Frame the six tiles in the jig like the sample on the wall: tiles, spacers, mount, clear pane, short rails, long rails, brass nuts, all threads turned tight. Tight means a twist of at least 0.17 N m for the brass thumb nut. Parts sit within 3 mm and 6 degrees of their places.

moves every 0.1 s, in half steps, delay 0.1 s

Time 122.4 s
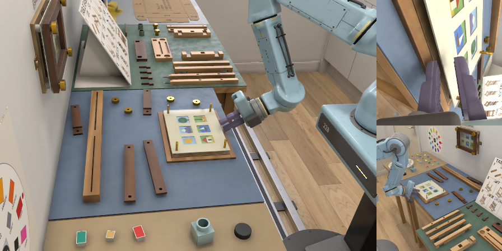C534 R533656471415551487449414491016e554555501

hold
R500496500499496498500
R499480498500472500500
R496464500506448504500
R475460502529436514500
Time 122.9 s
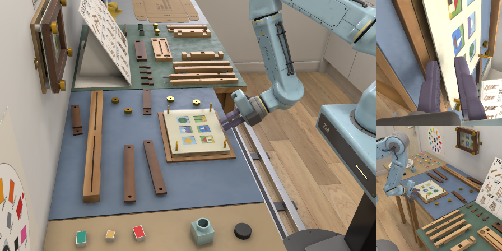C534 R533654470417552480450414487016e556551501

R450462499552430528500
R438466495561430540500
R438468497565432543500
R440472496563434544500e500474472
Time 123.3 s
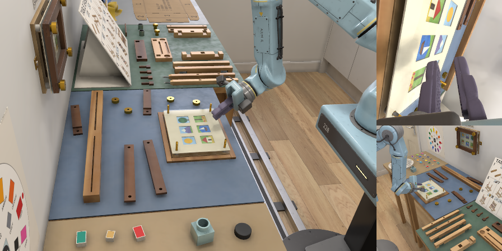C534 R524645470424549456484422440016e559540496

R439474494563434544500e499480477
R441478498561436544500
R440480496562436546500
R440484496561434549500
